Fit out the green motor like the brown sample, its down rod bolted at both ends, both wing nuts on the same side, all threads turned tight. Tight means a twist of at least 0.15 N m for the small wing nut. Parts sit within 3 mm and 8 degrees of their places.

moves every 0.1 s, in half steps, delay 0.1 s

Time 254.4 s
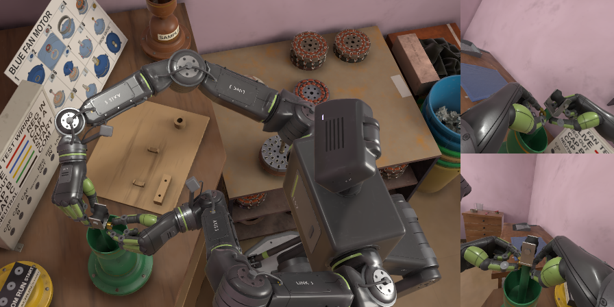C559 R430782371539579453470462412002t515534624i516558626m507545563r490543555l478542551e478756458 L442782369403516519524539589004t516467625i516439626m507457574r490459566l478460559e510745323

L503500500461498511500
L501500498t497499500i500501500
Lt497499499
hold
Li500502499
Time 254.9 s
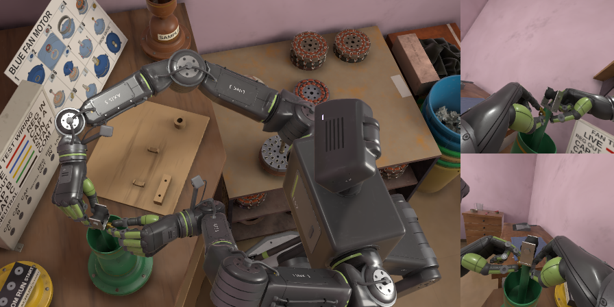C559 R430782371539579453470462412002t515534624i516558626m507545563r490543555l478542551e478756458 L442782369402514516521555581004t515466624i515439626m507457574r490459566l478460559e510746325

hold
L505500496507502498500
L511500493522506494500e504498478
L513500490548506487500e512488469
L516496489580502478500t498500500e513500444
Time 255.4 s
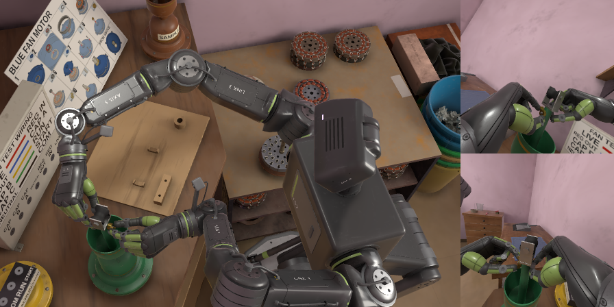C559 R430782371540579453470462412002t516534624i517558626m507545563r490543555l478542551e478756458 L443783368404516522526537589003t514466624i516440625m507457574r490459566l478460559e511745321

L515496491598500472500
L508498493604500470500t501501500i500499500
L502498494604500470500
L501498496602498470500t502500500
L504498498600492472500
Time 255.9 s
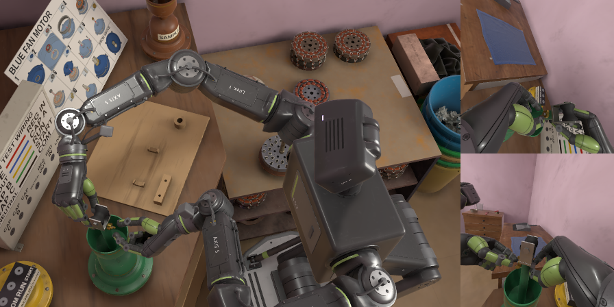C559 R430782371539579453470463412002t516534624i517558626m507545563r490543555l478542551e478756458 L445782367408514537522441577003t514467624i516440625m507457574r490459566l478460559e513756300

L504500501602486473500
L503500502601482474500e501580460
L504500501601480474500
L503500500600484472500
L503498500602490470500
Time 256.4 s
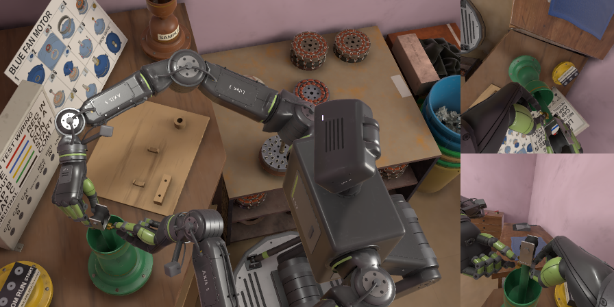C559 R430782371539579453470463412002t516534624i517558626m507545563r490543555l478542551e478756458 L445782368405506531492401493003t515466624i516440625m507457574r490459566l478460559e514776288

L503498500602494470500
L503498500602498473500
L503498500602498476500
L503500500604494474500
L503500502580496481500
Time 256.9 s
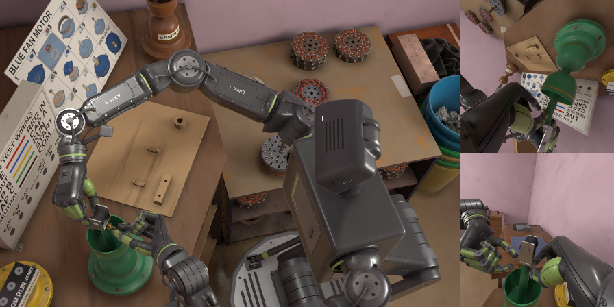C559 R430782371539579453470463412002t516534624i517558626m507545563r490543555l478542551e478756458 L445782367405502530472456415003t515466624i516440625m507457574r490459566l478460559e523803281

L503498502539498492500
L503498502
hold
hold
hold
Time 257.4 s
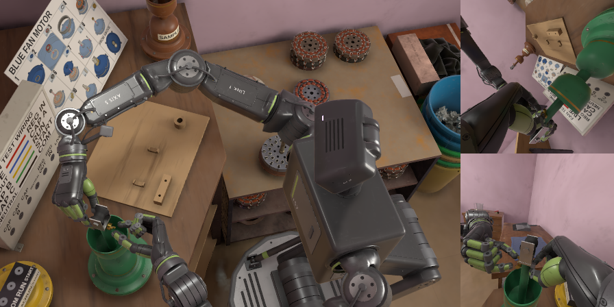C559 R430782371539579453470463412002t516534624i517558626m507545563r490543555l478542551e478756458 L445782367405500530471473408003t515466624i516440625m507457574r490459566l478460559e525809281

hold
hold
L495498504
L486498505493502502500
L488498503461504511500
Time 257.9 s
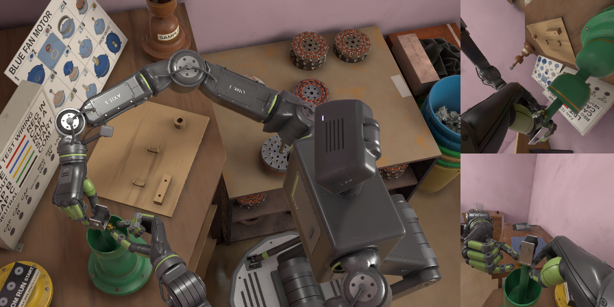C559 R431782371539579453470463412002t516534624i517558626m507545563r490543555l478542551e478756458 L443782368405500530471471409003t515466624i516440625m507457574r490459566l478460559e524808282

L492498501426504521500
L497496500409504523500
L501496498408504525500
L501498498409504526500i500501501
L503498500408504527500t499500501
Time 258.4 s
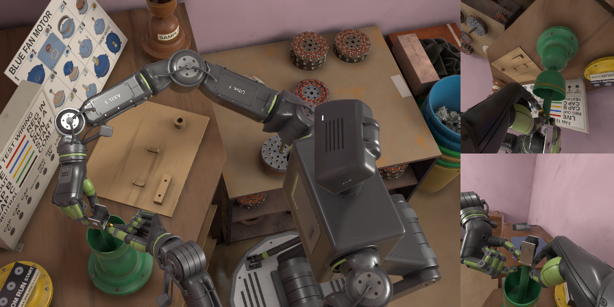C559 R430782371539579453470463412002t516534624i516558626m507545563r490543555l478542551e478756458 L442782368405504532483410461004t516467624i515439625m507457574r490459566l478460559e516785286

L501498498408506527500t498500500
L501496498415508525500t498500500
L501496498448506515500i500502499
L500498500484502505500
L501498498
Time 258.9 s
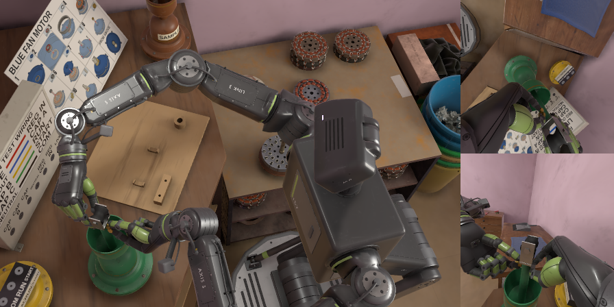C559 R430782371539579453470462412002t516534624i516558626m507545563r490543555l478542551e478756458 L442782368406506534501402518004t515467624i515440626m507457574r490459566l478460559e513772292

hold
Lt498499500
hold
L503498500493500502500t499498500
L501498498459508511500
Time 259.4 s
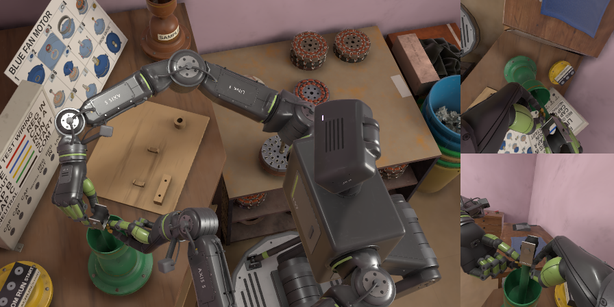C559 R430782371539579453470463412002t516534624i516558626m507545563r490543555l478542551e478756458 L442782368406506534501402520004t514467625i515440626m507457574r490459566l478460559e513771292

L501496498423516521500
L501496498408516525500
L501496498405514525500
L502496501402508525500t499498499i500501499
L502498501405502528500
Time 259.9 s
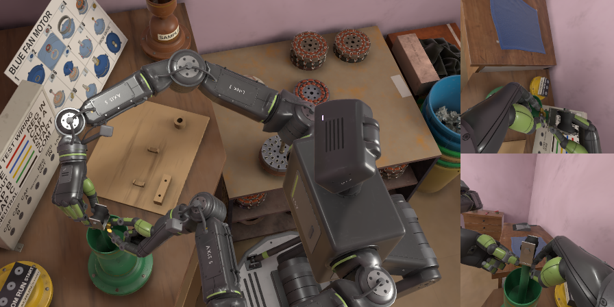C559 R430782371539579453470462412002t516534624i516558626m507545563r490543555l478542551e478756458 L442782368408515537525452584004t516468625i516440625m507457574r490459566l478460559e511756302

L503498502415500525500t498497499
L503498502426500521500t498497499
L502500501431500520500i500501500
L503502500433500521500
L504502501434500520500
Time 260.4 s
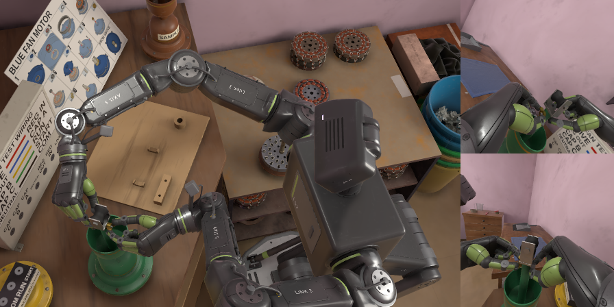C559 R430782371539579453470462412002t516534624i516558626m507545563r490543555l478542551e478756458 L442782368404516525528526592003t516466624i516439625m507457574r490459566l478460559e511747318

L503502502438500518500t497498499e493496538
L503502500460500512500
Lt496499500
Li500502500
hold
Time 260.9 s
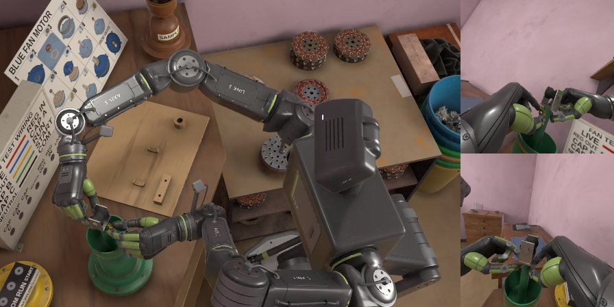C559 R431782371539579453470462412002t517534624i516558626m507545563r490543555l478542551e478756458 L442782368403514520524555580002t516465624i515439626m507457574r490459566l478460559e510746323

hold
Lt496500500
L503500500504500498500t496501500
L506500495516502495500i500503499
L512498491534504489500e509492479
L516496489563502481500e512498456
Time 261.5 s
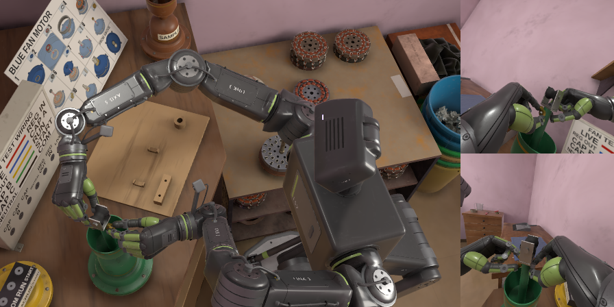C559 R430782371539579453470462412002t517534624i516558626m507545563r490543555l478542551e478756458 L442783368404515522527547584003t514466625i516440625m507457574r490459566l478460559e511745320

L517494488589500473500i500501500
L510496490601500467500t502500500i500499500
L505496494603500468500t503500500
L502500497601498467500i500498500
L501500498603496466500
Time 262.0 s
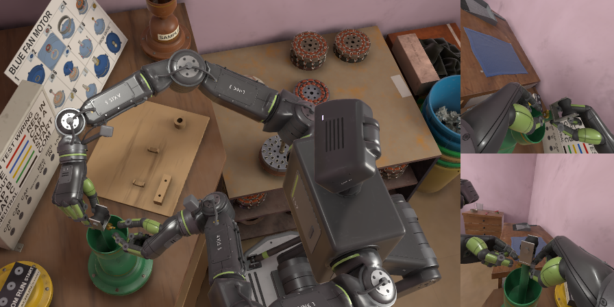C559 R430782371539579453470463412002t517534624i516558626m507545563r490543555l478542551e478756458 L445782367408516537528459587002t514466624i516441625m507457574r490459566l478460559e513755300

L501498498602490470500
L504500501602482473500
L504500501600480472500e503580464
L503500502599482470500
L502500501600488469500
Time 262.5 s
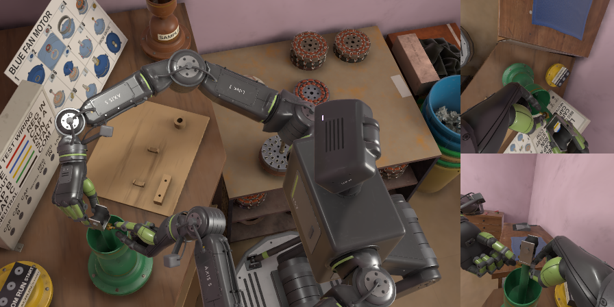C559 R430782371539579453470463412002t517534624i516558626m507545563r490543555l478542551e478756458 L445782367407506535498401513003t514466624i516440625m507457574r490459566l478460559e515774288

L503498500601492467500
L504498498603496468500
L503500500603498471500
L503500500602496473500
L502498501594494474500
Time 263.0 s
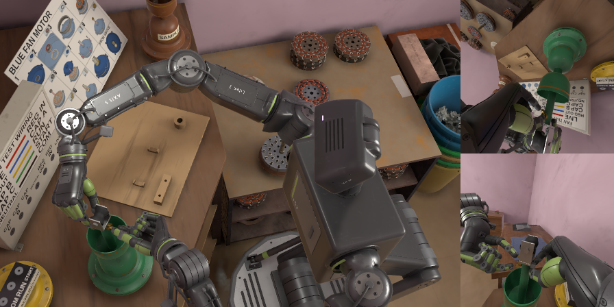C559 R431782371539579453470463412003t517534624i516558626m507545563r490543555l478542551e478756458 L445782367406503534472439426003t514466624i516440625m507457574r490459566l478460559e523800281

L503498502558498484500
L503500502520500498500
Rt500514496 L503498502
hold
hold
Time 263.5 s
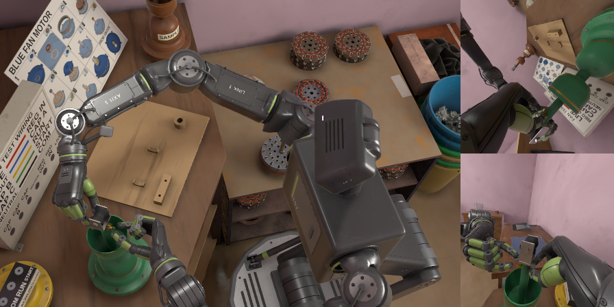C559 R431782371539579453470463412002t516534625i516558626m507545563r490543555l478542551e478756458 L445782367405500532469473409003t514466624i516440625m507457574r490459566l478460559e526808281

hold
hold
L494500505500498500500
L485500509494496501500
L487498507461500511500
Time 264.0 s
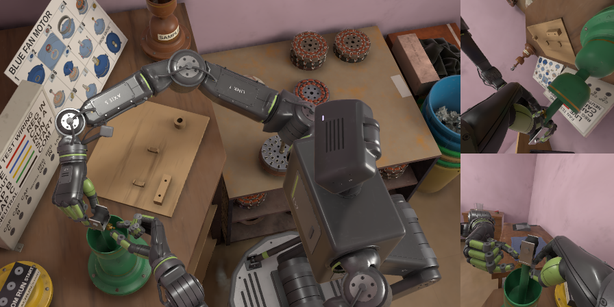C559 R431782371539579453470463412002t516534625i516558626m507545563r490543555l478542551e478756458 L443782368405501531470471409003t514466624i516440625m507457574r490459566l478460559e524808282

L495496504426504521500
L500496500410504524500
L500496500408502525500t500501500i500501500
L501496498408502525500
L501498498408504527500t499501500
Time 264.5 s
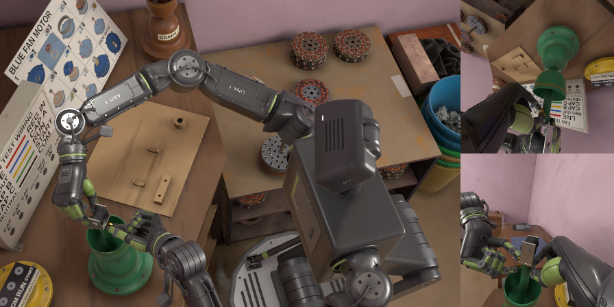C559 R430782371539579453470463412002t515534625i516558626m507545563r490543555l478542551e478756458 L442782368405504532483410460004t516466624i516439625m507457574r490459566l478460559e516785286

Rt503513496 L501498498410508529500
L501496498411510527500
L501496498410512524500i500502500
L501496498412516523500t498500500
L501496498425516518500
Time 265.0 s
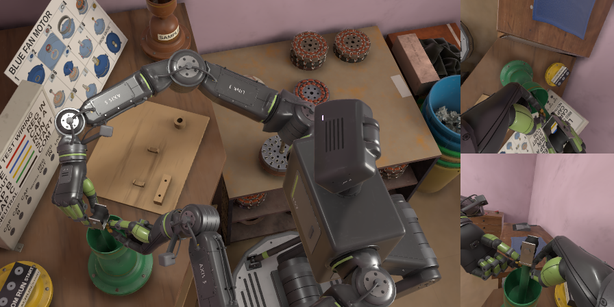C559 R430782371539579453470462412002t515534625i516558626m507545563r490543555l478542551e478756458 L442782368407508537509410544004t516467624i515439626m507457574r490459566l478460559e512766295

L501498498441512515500
L502498501446508514500
L502498501447506517500
L503498502447504517500t497498500
L503500502445502516500
